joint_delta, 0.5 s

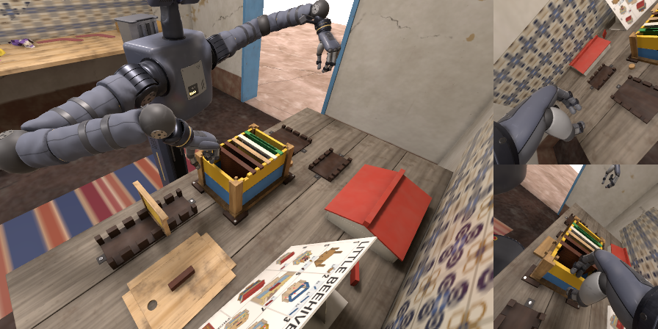R joints -35 84 47 131 116 -70 -35, 342 -279 183, 0 3 -100, 33 94 3, 28, tips 15 25 124, 23 68 125, 6 68 125, -10 41 65, -22 39 59. L joints 125 74 -105 94 110 -72 -14, 520 379 298, 0 0 -100, -82 58 0, 21, tips 15 -29 124, 23 -65 125, 7 -65 125, -10 -40 66, -21 -39 59. Torso joints 633. Base. Camera 667 -678 635, -31 67 -67, 89 45 4

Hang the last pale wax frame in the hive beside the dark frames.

R496292654442504216372501t500500500i500500500m500500500r500500500l500500500 L501499500499500499500500t500500500i500500500m500500500r500500500l500500500 T499 B500500500
